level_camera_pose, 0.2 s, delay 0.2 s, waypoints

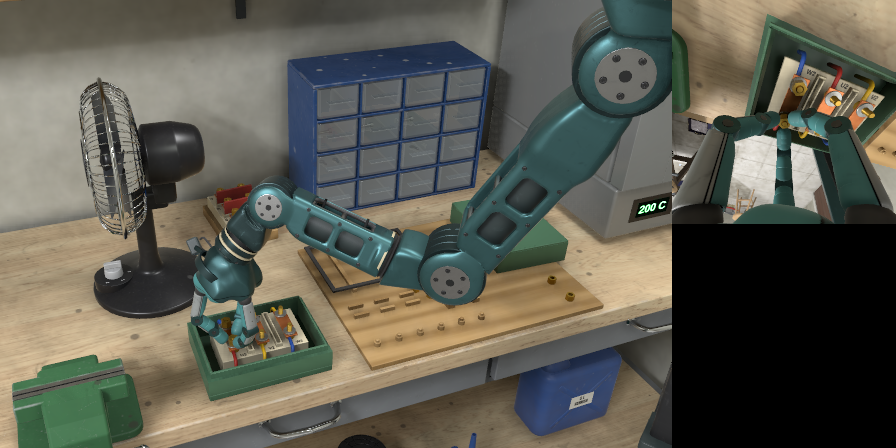R -146 757 888, 0 100 0, 98 0 20, 13, tips 0 -14 150, 13 7 151, -14 8 150. Base. Camera 833, 1 53 85, 100 -2 0
R464689472500600500598500520013t500500500i500500500m500500500 B500500500

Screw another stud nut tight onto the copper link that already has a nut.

R464690472500600500595500531013i498499499m501500500
